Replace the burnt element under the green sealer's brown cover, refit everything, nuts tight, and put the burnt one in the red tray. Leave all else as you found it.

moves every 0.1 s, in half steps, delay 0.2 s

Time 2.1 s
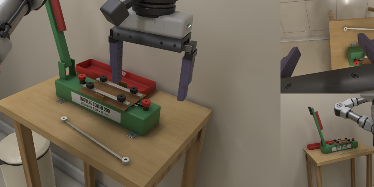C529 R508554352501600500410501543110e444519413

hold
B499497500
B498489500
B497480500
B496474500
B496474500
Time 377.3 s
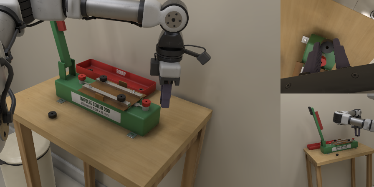C529 R523593408501600500504500400023e431533408

R463498538500464500500
R463500538500466500500
R465500537500466500500
R467502533500464500500
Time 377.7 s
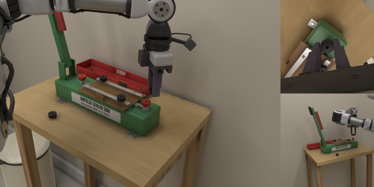C529 R516591415501600500528500404023e424531406

R470502530500464500500e478506494
R472502529500464500500e481504495
R475504524500464500500
R480506520500464500500
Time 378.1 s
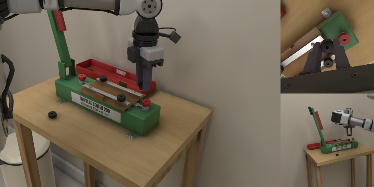C529 R508591423502600500556500417023e418531404

R483508518500466500500
R488510511500466500500
R492510506500470500500
R497510502500482500500
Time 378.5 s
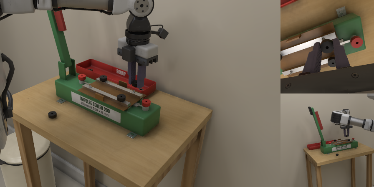C529 R503592428502600500576499435023e415530403

R498508501
hold
hold
hold
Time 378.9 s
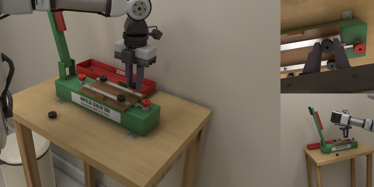C529 R502594429502600500585499447023e414530403

R500506500
R501510502500500503500
R501512502
R500510500
R500508500
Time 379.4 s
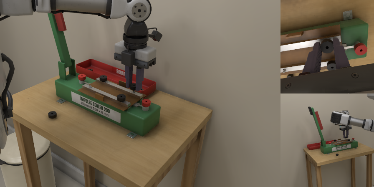C529 R502595429501600500585499447023e415531403

R500510500500508500500
R500506500500544500500
R500504500500578500500
R500504500500558500500
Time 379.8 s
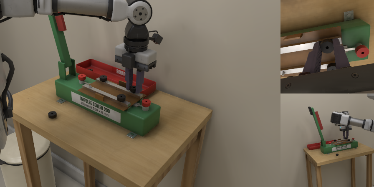C529 R502597429500600500584500446023e415532404

R500504500500522500500
hold
hold
R500502500500542500500
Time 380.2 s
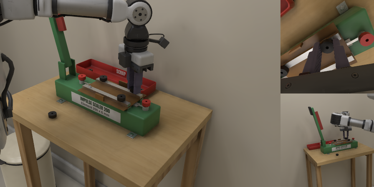C529 R502598429500600501557500418023e415534404

R500502500500586500500
R500502500500604500500
R500502500500606500500
R500502500500604500500
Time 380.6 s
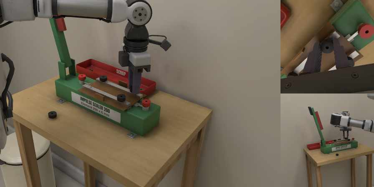C529 R502598429501600501529501404023e415535404

R500502500500604500500
R500502500500604500500
R500502500500604500500
R502502499500606500500e500522503
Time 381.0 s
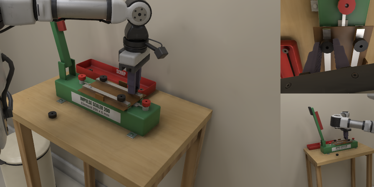C529 R502598429501600501452501412023e414538405

R502502499500606500500
R501502502500604500500
R501502502500604500500
R501502502500604500500
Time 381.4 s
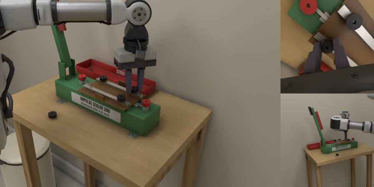C529 R502598429501600501407501463023e414542405

R501502502500604500500
R501502502500604500500
R503502500500598500500
R503502500500562500500
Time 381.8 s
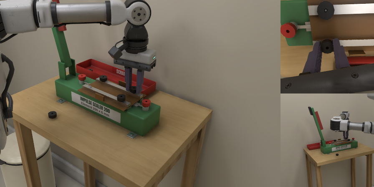C529 R502598429501600500408501540022e414544405

hold
hold
hold
R500500500500500500500
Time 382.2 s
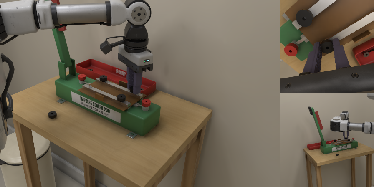C529 R502598429501600500444501583022e414545405

hold
hold
hold
R500500500500500500510
R500500500500500500509
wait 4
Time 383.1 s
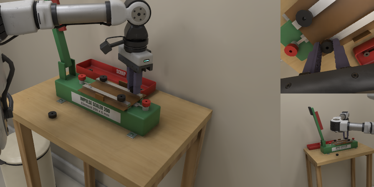C529 R502598429501600500445501583029e414545405

R500500500500482500500
R503502500500440500500
R503502500500404500500
R500500500500390500500
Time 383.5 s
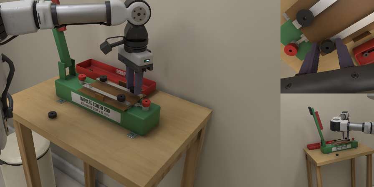C529 R502598429501600500440501580031e414545405

R500500500500390500500
R500500500500390500500
R500500500500390500500
R500500500500390500500
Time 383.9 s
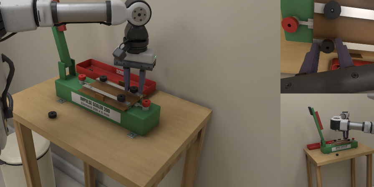C529 R502598429501600501401501516031e414542405

R500500500500390500500
R500500500500388500500
R500500500500388500500
R500500500500390500500
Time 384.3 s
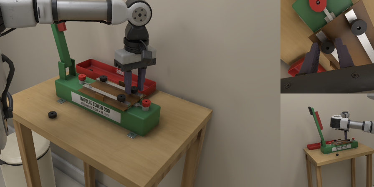C529 R503598429501600501416501446031e414539405

R500500500500390500500e499492498
R500500500500390500500
R500500500500390500500
R500500500502390499500
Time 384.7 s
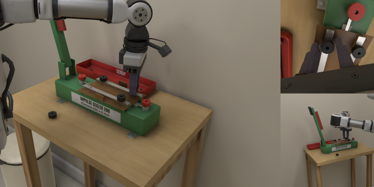C529 R502598429500600501494501400031e415536405

R500500500502390499500
R500500500500390500500
R499500498500388500500
R500498500500388500500
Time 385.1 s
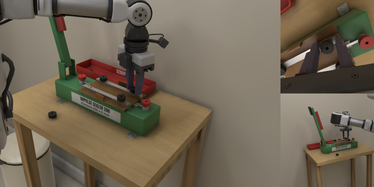C529 R503598429501600501562500421031e415532404

R500500500500390500500
R500500500500390500500
R500500500500390500500
R500500500500390500500
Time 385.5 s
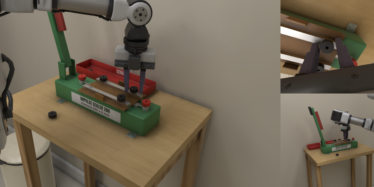C529 R502598429500600500600500504031e416527403

R500500500500390500500e497504500
R500500500500390500500e494512502
R500500500500406500500
R500498500500448500500
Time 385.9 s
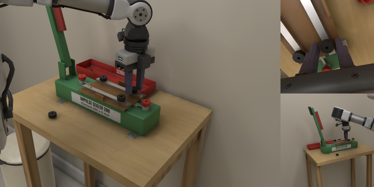C529 R503598429501600500564499577031e417524402

hold
hold
R500502500500502500469
R500500500
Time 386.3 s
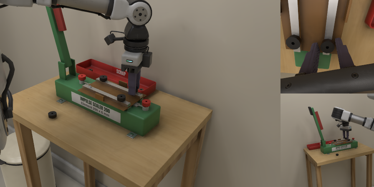C529 R502598429501600500526500597031e417523402

R500500500
hold
hold
hold
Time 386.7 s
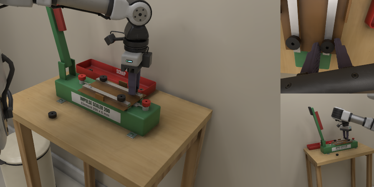C529 R502598429501600500526500596023e417523402

R500500500500516500500
R500500500500560500500
R500500500500596500500
R500500500500608500500
